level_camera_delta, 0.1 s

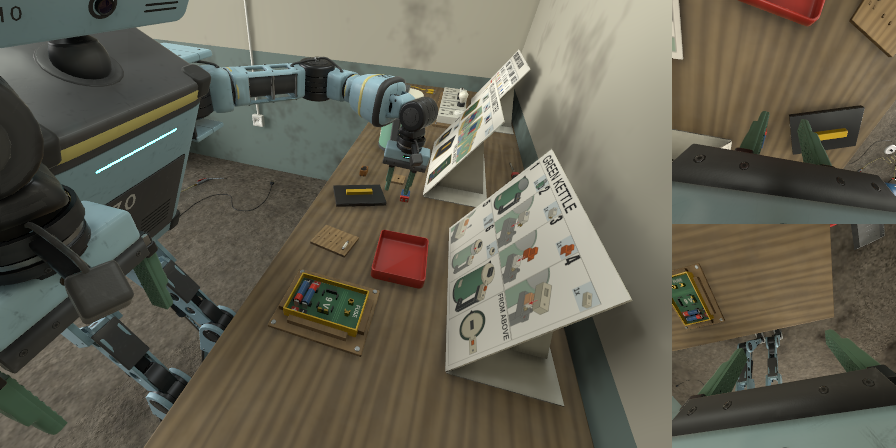R -191 275 156, 1 100 0, -31 1 -95, 110. L 186 477 763, -9 100 2, -97 -9 23, 42. Base. Camera 560, 2 63 78, 100 -4 0

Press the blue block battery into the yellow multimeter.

R500500500 L529510549498498493500 B500500500
